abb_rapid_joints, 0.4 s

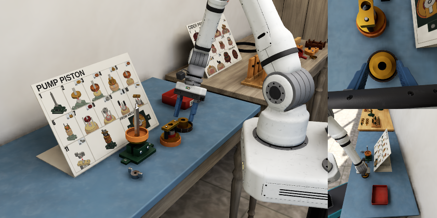R joints 44 30 131 44 36 32, 381 -186 50, 19 38 -91, 90 -44 0, 55. Torso joints 490. Base. Camera 260 999 647, 15 -89 -43, -99 -17 0
MoveAbsJ [44.1,29.6,131.1,43.8,35.5,32.5], vmax, fine, tool0;
g_MoveTo 54.6;
Set_torso [490.2];
Set_base [0.0,0.0,0.0];

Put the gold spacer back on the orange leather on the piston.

MoveAbsJ [44.1,31.9,131.2,46.3,33.8,29.5], vmax, fine, tool0;
